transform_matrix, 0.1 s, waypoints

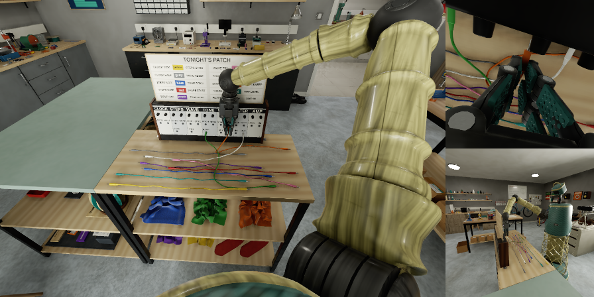R 680 -508 122, 0 0 -100, -64 -77 0, 8. Base. Head -37 40. Camera 118 -52 623, 61 -46 -65, -60 -80 0
matrix: 0.767 -0.642 0.002 0.680 -0.642 -0.767 -0.003 -0.508 0.004 0.001 -1.000 0.122; gripper: 0.008
base: 0.000 0.000 0.000
head: -0.645 0.705

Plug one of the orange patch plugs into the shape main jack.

matrix: 0.775 -0.631 0.005 0.682 -0.631 -0.775 -0.005 -0.509 0.007 0.001 -1.000 0.122; gripper: 0.000
